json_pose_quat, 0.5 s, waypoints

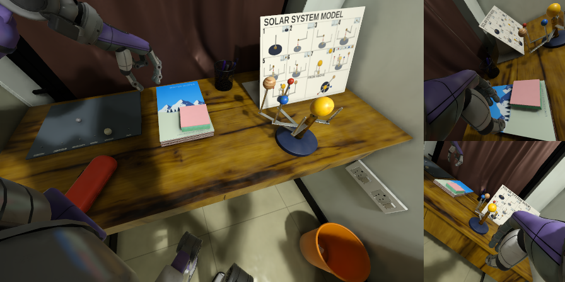R 400 -339 202, 17 20 -97, 62 74 26, 14, tips 15 32 125, 21 61 126, 4 61 126, -12 62 122. L 404 365 187, 1 -2 -100, -97 23 -1, 34, tips 15 -23 125, 24 -71 126, 6 -72 125, -10 -40 66. Base. Head 30 55. Camera 182 36 419, 50 29 -82, 50 -87 0
{"right": {"position": [0.400, -0.339, 0.202], "rotation": [0.044, 0.339, 0.932, 0.123], "gripper": 0.014, "thumb": [0.015, 0.032, 0.125], "index": [0.021, 0.061, 0.126], "middle": [0.004, 0.061, 0.126], "ring": [-0.012, 0.062, 0.122]}, "left": {"position": [0.404, 0.365, 0.187], "rotation": [0.001, 0.621, -0.783, 0.009], "gripper": 0.034, "thumb": [0.015, -0.023, 0.125], "index": [0.024, -0.071, 0.126], "middle": [0.006, -0.072, 0.125], "ring": [-0.010, -0.040, 0.066]}, "base": [0.000, 0.000, 0.000], "head": [0.524, 0.959]}

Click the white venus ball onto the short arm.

{"right": {"rotation": [0.045, 0.339, 0.932, 0.122], "gripper": 0.015, "middle": [0.004, 0.061, 0.125], "ring": [-0.012, 0.063, 0.122]}, "left": {"position": [0.312, 0.479, 0.158], "rotation": [0.000, 0.622, -0.783, 0.005], "thumb": [0.015, -0.022, 0.125]}}
